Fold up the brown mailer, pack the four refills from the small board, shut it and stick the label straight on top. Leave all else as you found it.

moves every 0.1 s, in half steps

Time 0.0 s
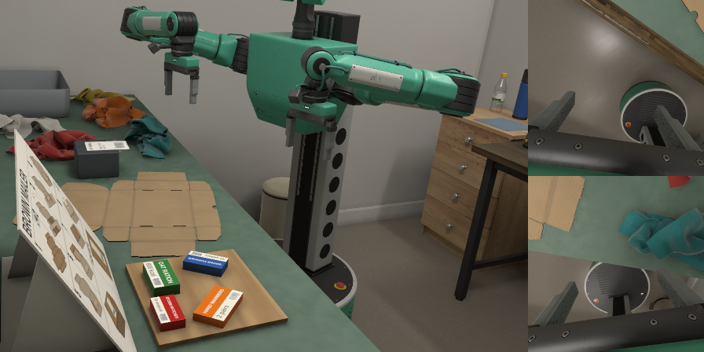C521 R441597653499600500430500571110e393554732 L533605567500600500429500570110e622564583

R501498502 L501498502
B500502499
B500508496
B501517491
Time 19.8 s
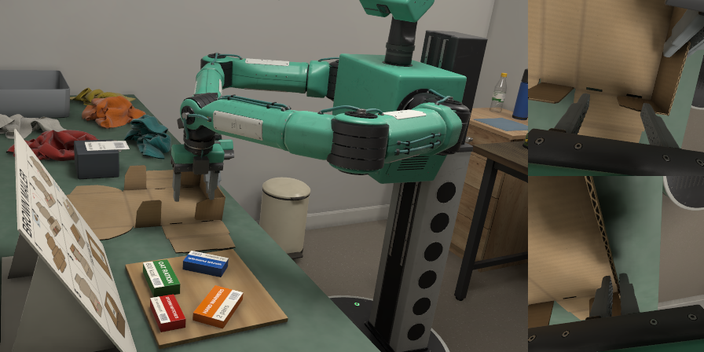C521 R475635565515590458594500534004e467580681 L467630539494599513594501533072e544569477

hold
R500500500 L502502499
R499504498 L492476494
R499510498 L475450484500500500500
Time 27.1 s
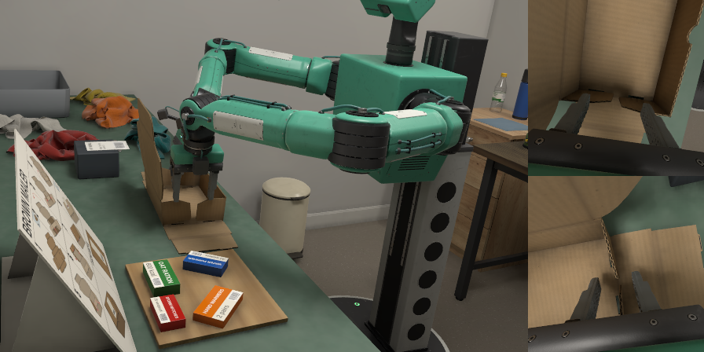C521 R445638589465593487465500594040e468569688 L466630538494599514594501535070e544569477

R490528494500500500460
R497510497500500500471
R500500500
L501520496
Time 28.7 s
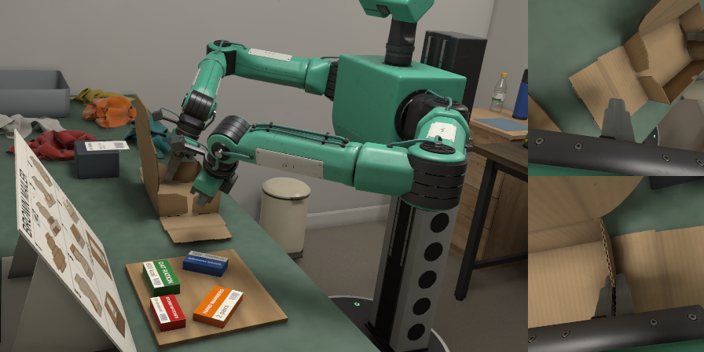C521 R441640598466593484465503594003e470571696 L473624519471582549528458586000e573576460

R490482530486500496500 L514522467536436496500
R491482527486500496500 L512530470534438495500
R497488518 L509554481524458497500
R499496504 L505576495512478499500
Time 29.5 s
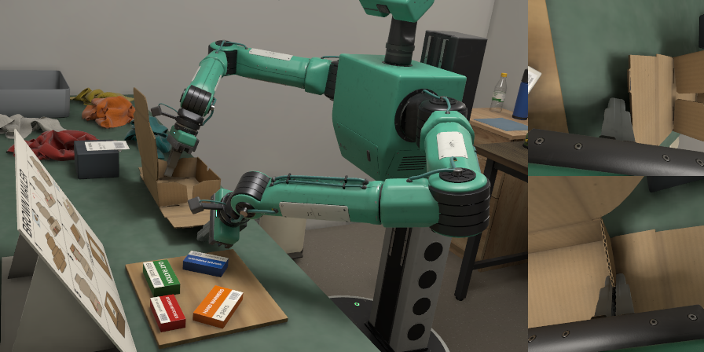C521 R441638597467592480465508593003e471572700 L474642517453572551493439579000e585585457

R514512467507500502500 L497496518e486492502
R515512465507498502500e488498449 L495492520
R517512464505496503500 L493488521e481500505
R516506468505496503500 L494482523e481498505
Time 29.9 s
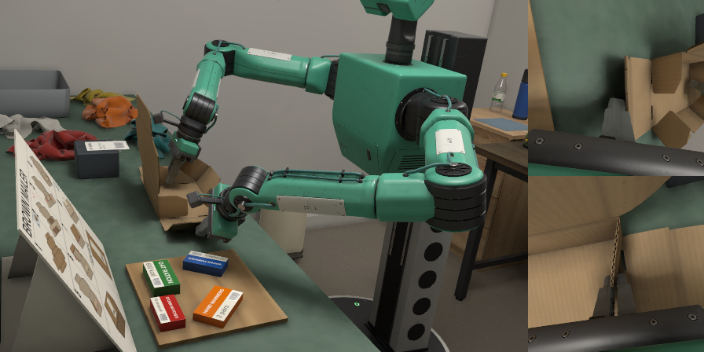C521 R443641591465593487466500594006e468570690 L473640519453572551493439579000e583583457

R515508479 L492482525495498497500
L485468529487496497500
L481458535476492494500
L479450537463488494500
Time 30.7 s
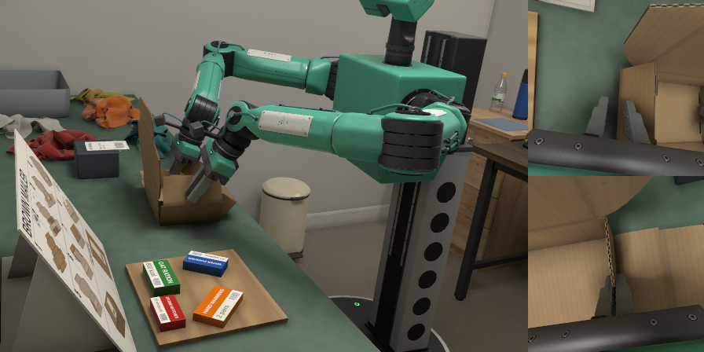C521 R444641589464593487465500594003e468571687 L466622528445584499474484595033e563563465

L498460509453476526527
L495480520468482519500
L490504530482490511500
L487524535e454506530
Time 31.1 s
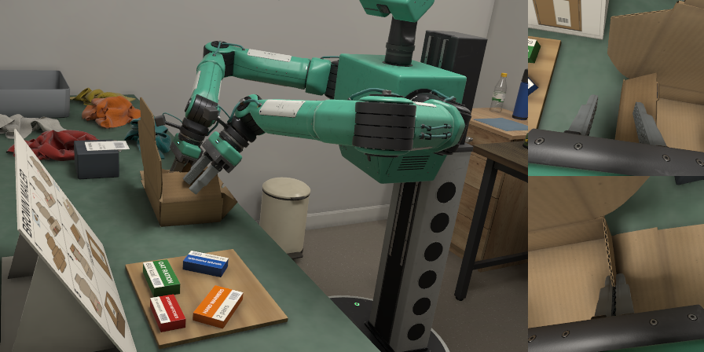C521 R444641589464593487465500594002e468571687 L464620533437574477465499594049e553559472

L491540527e465512522
L495550518501500498500
L500558506500500494500
L502560499500500492500
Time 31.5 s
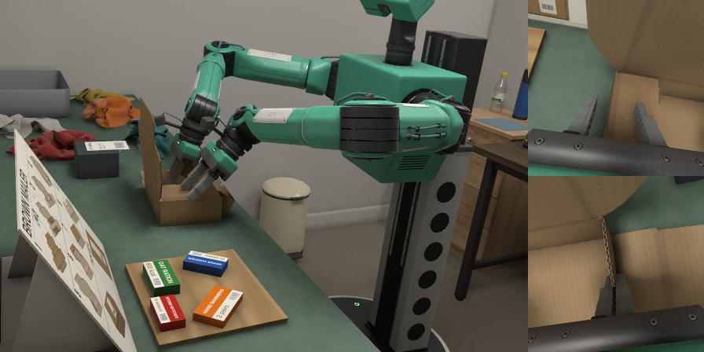C521 R444641589465593487465500594002e468571687 L462626537436574478465497594050e547562475

L505570488499500490500
L507584481498500486500
L510594476
R497502497500500500500 L496504495500500500500e500500500
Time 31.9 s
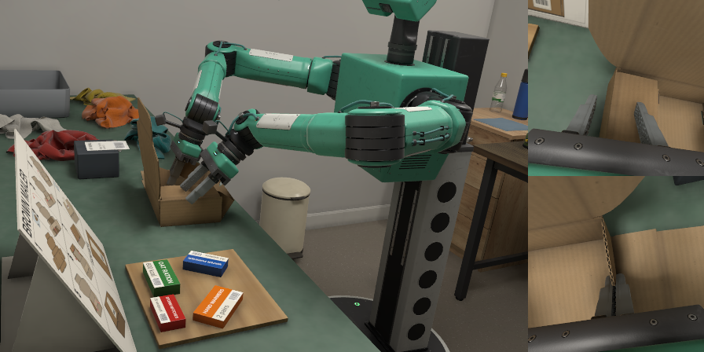C521 R444641589464592486464500593002e468571686 L462627538433572483466491594052e549566474

L496504495499500496500
L495504495
hold
hold
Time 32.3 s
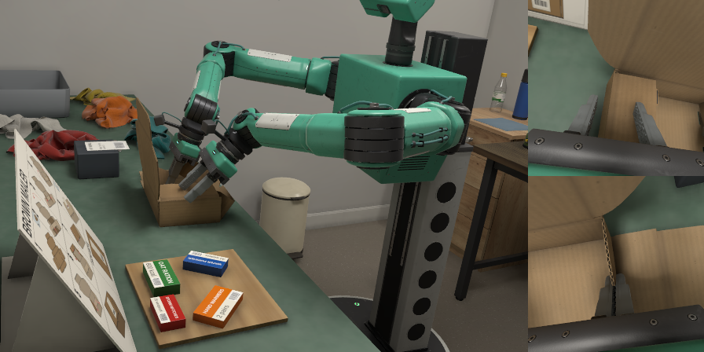C521 R443641588464592486465500594002e468571687 L461626538433572484466490594050e549565473

hold
L503510497496500495503
L503504497496500493490
L502486499498500484500
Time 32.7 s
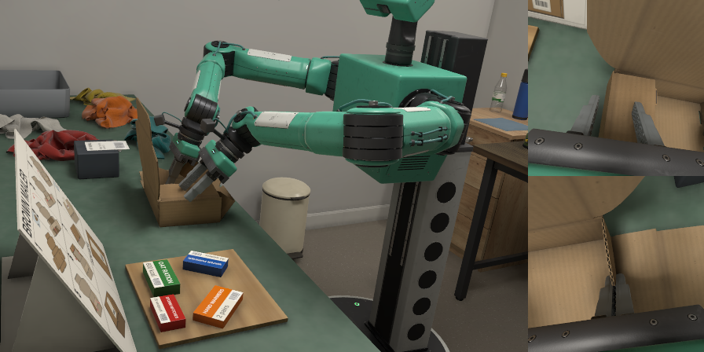C521 R443641589464592486465500594002e468571687 L461626538435574483466492594040e549564474

L502468499497498474500
L500452500498498469500
L497450503500500469460
L485454506500500471500e472464533
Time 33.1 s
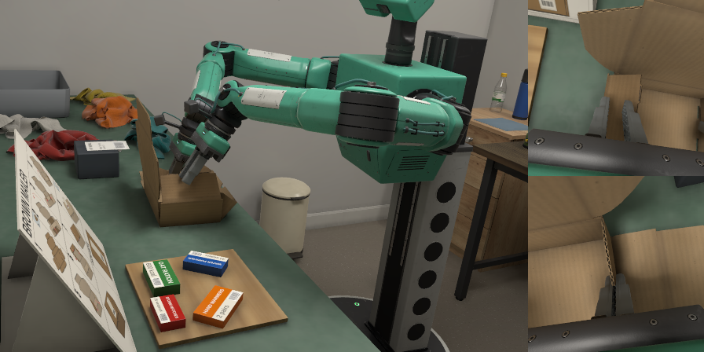C521 R443641589464592486465500594002e468571687 L460617537453586482465500594008e546557477

L481464507501500475500e469472536
L487478506500500485500
hold
hold
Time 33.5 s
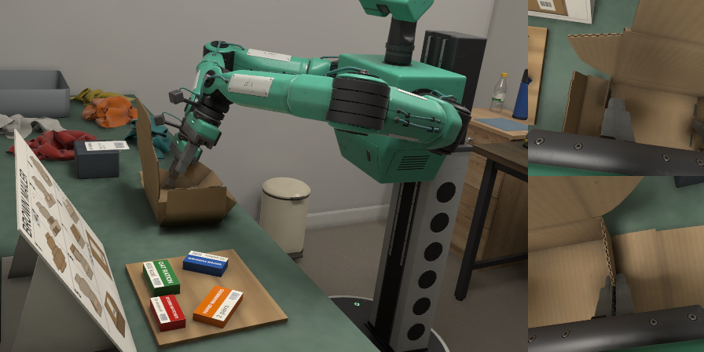C521 R443641589464592486465500593002e468571687 L458613538461590482465503594000e542553482

hold
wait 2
L503500503
hold
hold
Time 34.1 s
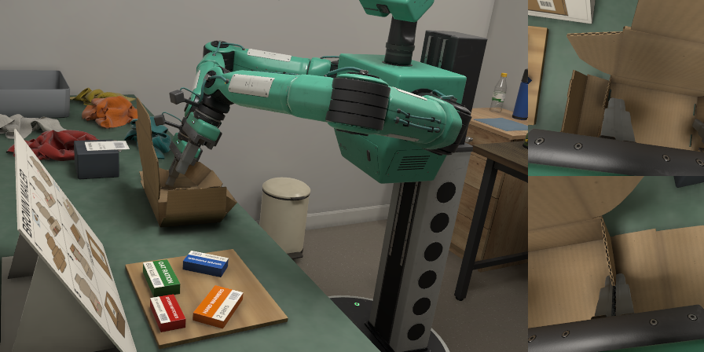C521 R443641589464592486465500594002e468571687 L458614538461590482465503594000e542553482

L494524487505500495500
L489548474509502489500
L487558470509502489500
L489552476506500492500
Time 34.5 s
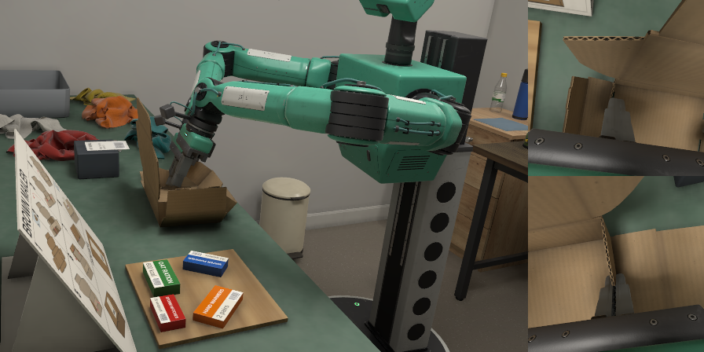C521 R443641589464592486465500594002e468571687 L456622534466593487466501594000e542558480

L494542487503500495500e494522500
L499534498e494514502
L502526501
L503524503
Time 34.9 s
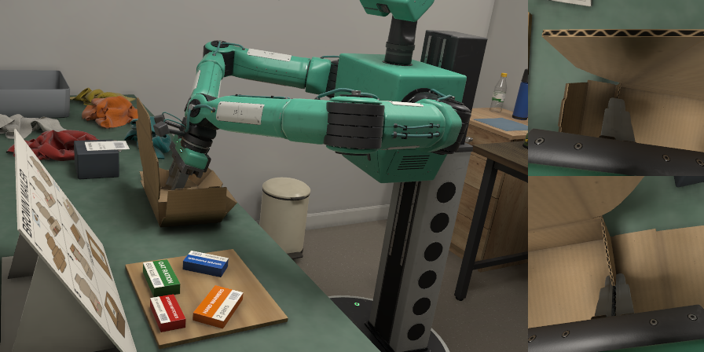C521 R443641589464592486465500594002e468571687 L455629533468594488466500594000e542562480

L502520501
hold
R499500498501500496500
hold
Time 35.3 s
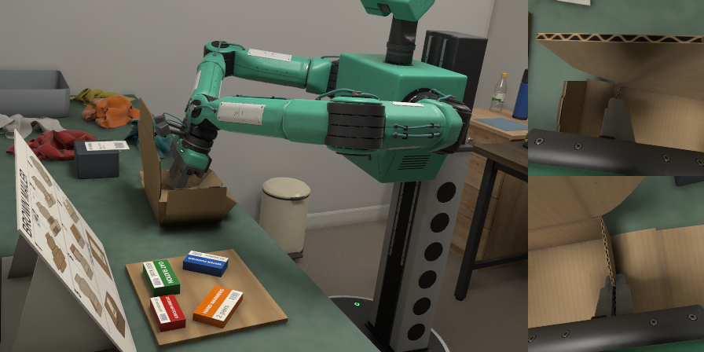C521 R443641589464592486465500593002e468571687 L455629533468594488466500594000e541562480

hold
hold
R500500500500500500528
hold
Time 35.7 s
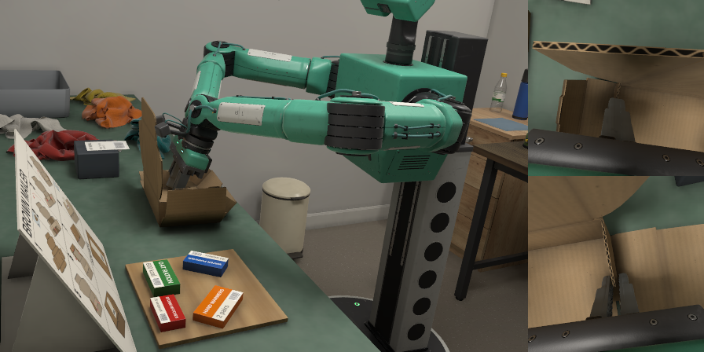C521 R443641589464592486465500594021e468571687 L455630533468594488466500594000e541562480

L499518498
hold
R502490501
R502454501
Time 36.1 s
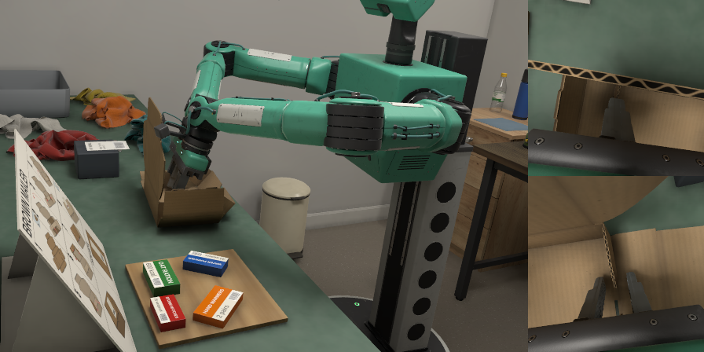C521 R443640589464592486465500594030e468571687 L455630533468594488466500594000e541562480

R505418503499502498500
R512408505499510496503
R516420506497524490511
R519448507493548483500
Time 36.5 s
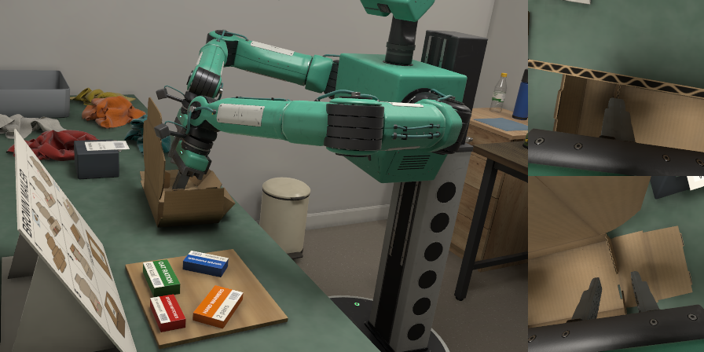C521 R446622590467594489477504597041e469563688 L455630533468594488466500594000e541562480

R521476509489572476509
R526492509487584470500e498500486
R527494509487586470508
R528494511487586470500
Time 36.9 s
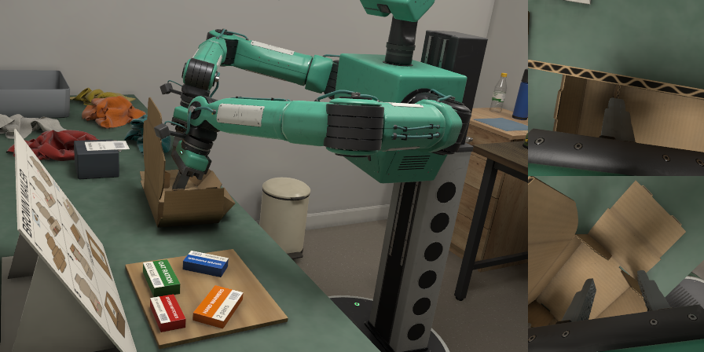C521 R451620592483598495538511592058e469562687 L455630533468594488466500594000e541563480

R528496511487586470509
R528494511487586470500
R528498511487582470505
R524510510489570476500
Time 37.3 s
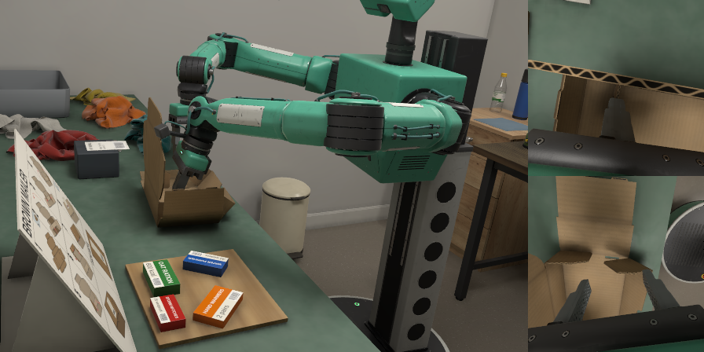C521 R457620594501600490586504551072e469565691 L455630533468594488466500594000e541563480

R517524508493554481500e502520522
R504538501495530489500e500516506
R493544496e498522499
R481528491
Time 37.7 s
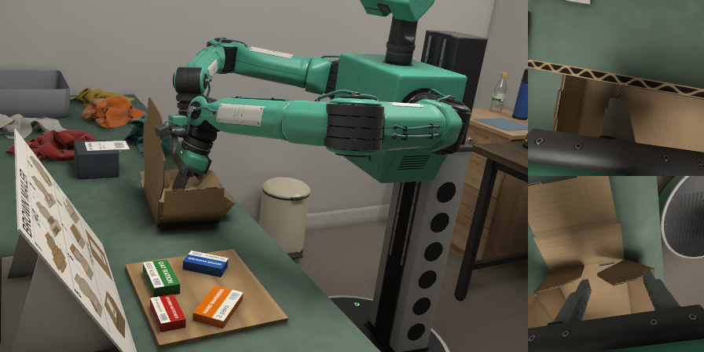C521 R457628594506599487594499534072e469569693 L455630533468594488466500594000e541563480

R471508487
R469500486
R469504486
R470508488
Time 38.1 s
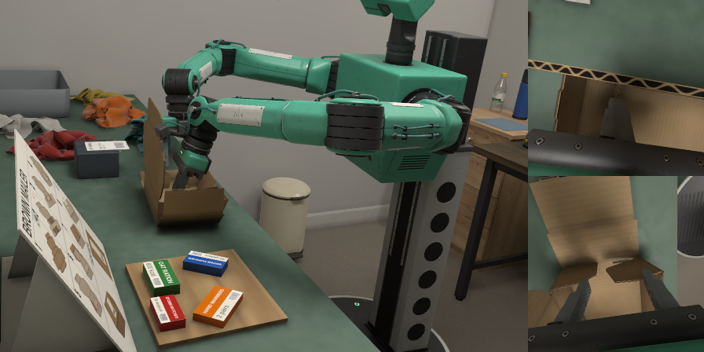C521 R450628591506599487594499535072e468570690 L455630533468594488466500594000e541562480

R472512489501500502500
R477512492
R483514492
R492518492499500504500
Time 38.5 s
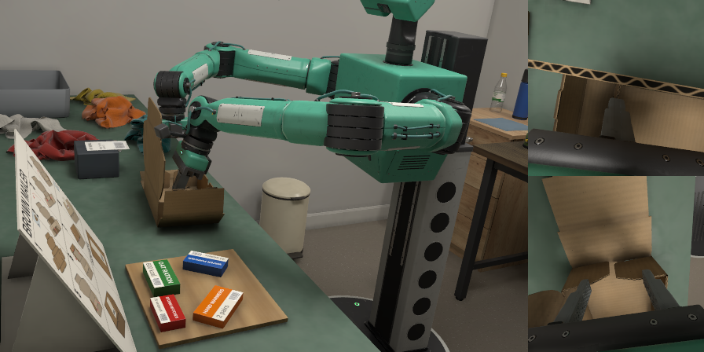C521 R446629590506599487594499534071e468571686 L455630533468594488466500594000e541563480

R498520492
R500522494
hold
hold
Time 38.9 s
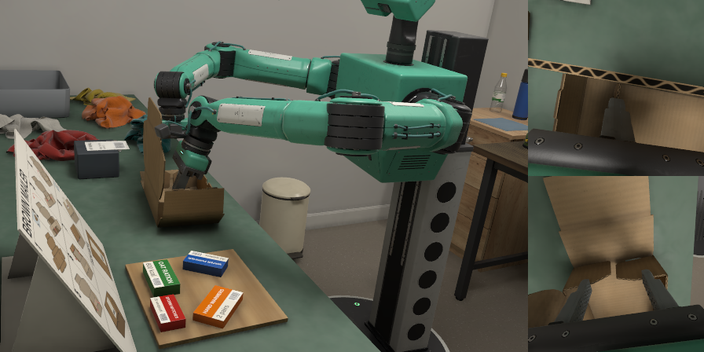C521 R446629589505599487594500534070e468572686 L455630533467594488466500594000e541563480

L502466499500502500500
L505422496501502504500e517464493
L515402481508504508500e542462474
L531420464519510507500
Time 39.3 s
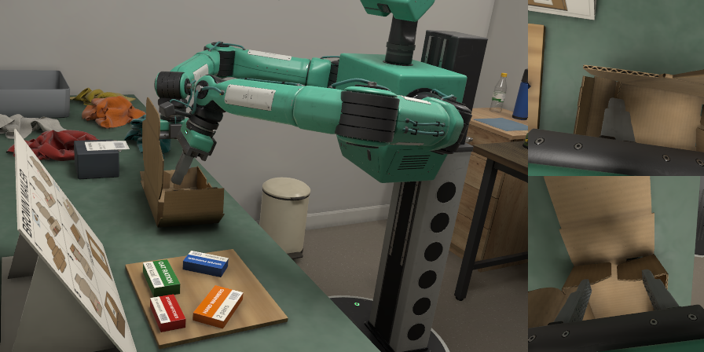C521 R446629589504599486594501534071e467571686 L457616530464593493468495595000e546557478

L548456441531514508500
L555490430540516509500
L545538446543516511500
L528576473543516513500e577576457
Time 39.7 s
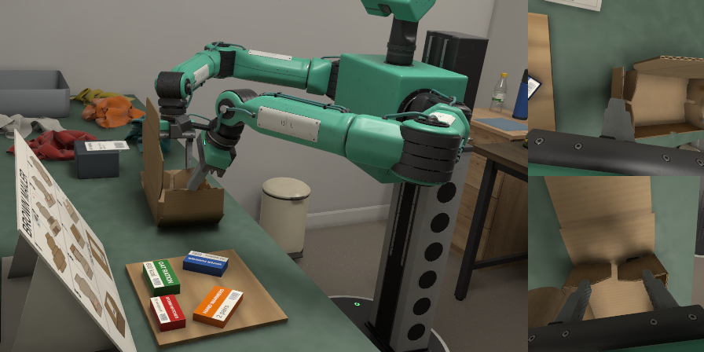C521 R446629588504599486594501534071e467572686 L467617519458588523481467592000e568566462

L514602498541516511500e551574475
Re499508498 L507600510534514511500
L498566521521508507500
L491522527
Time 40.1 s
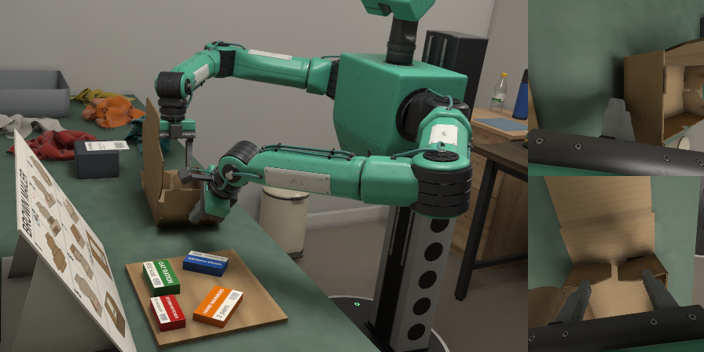C521 R446629588504599486594501534071e468571686 L468634521455578544491447585000e576579459

L486492533490496501500
L483472530475490501500
L479454529461486501500
L477444523451480501530
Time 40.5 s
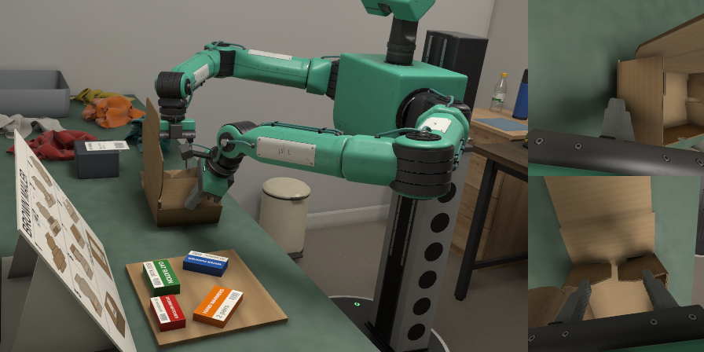C521 R446629588504599486594501534071e468571686 L465627527452585523484466593000e568572462

L485442513444474514500
L493446504443472526540
L496462507454476528523
L493484519468482519500
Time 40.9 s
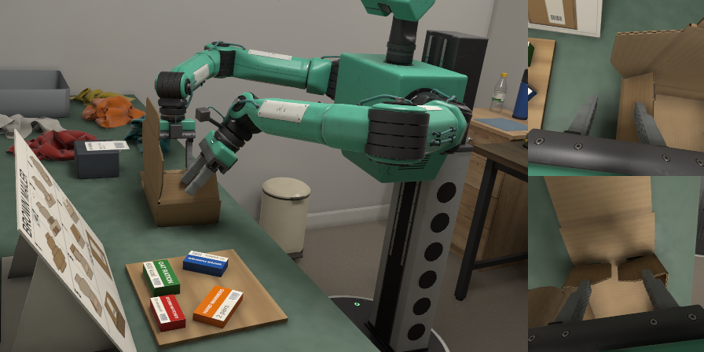C521 R446629588504599486594501534071e467571686 L463618529439577484470496595050e557561469

L490508532484490511500
L489526536
L491542527499500498500
L495552518
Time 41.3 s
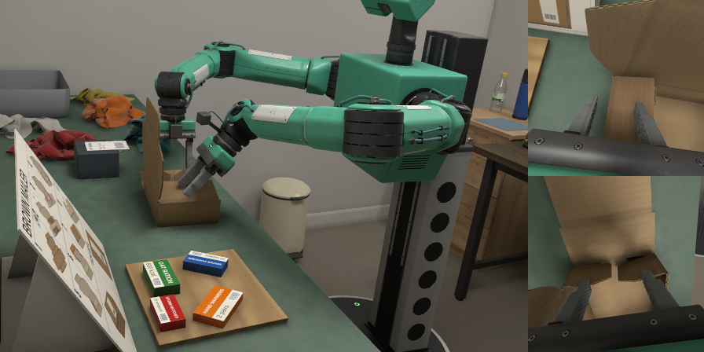C521 R446629588504599486594501534071e467571686 L460624535437575478467500594050e549563474

L498556509501500496500
L501554502502500493500
L501548498
L503548495500500494500e498518499
